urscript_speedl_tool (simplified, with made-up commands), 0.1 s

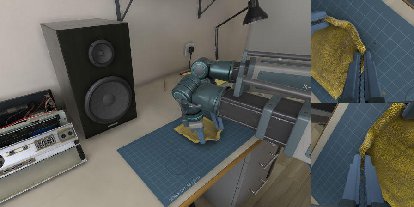R 235 437 573, 33 92 -22, -88 39 28, 5. L 153 438 506, 31 92 24, -10 28 -96, 4. Camera 471, -1 50 87, 100 3 0

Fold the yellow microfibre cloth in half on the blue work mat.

right: speedl(in_tool([-0.010, -0.005, -0.014, -0.04, 0.56, -0.09]), a=5)
right: rq_move(235)
left: speedl(in_tool([-0.004, -0.015, -0.014, 0.08, 0.13, -0.02]), a=5)
left: rq_move(237)
